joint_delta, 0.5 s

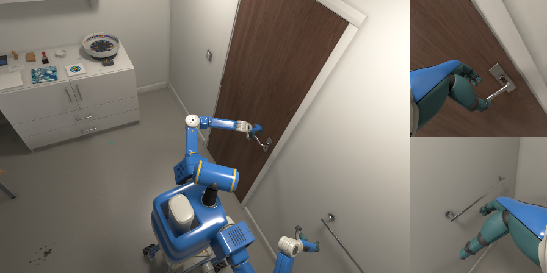R joints -6 74 50 141 -113 94 -65, 434 -380 1205, 68 42 -60, 45 -89 -12, 96, tips 15 -12 123, 21 106 124, 4 106 125. L joints 67 86 -59 104 62 -45 50, 671 328 1100, 34 -6 -94, -94 0 -34, 50, tips 15 -14 124, 21 -79 125, 4 -79 125. Torso joints 598. Base. Camera -355 -377 2451, 39 49 -78, 86 -49 13

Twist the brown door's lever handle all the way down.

L489489489473479517468499t500500500i500500500m500500500 B500500500
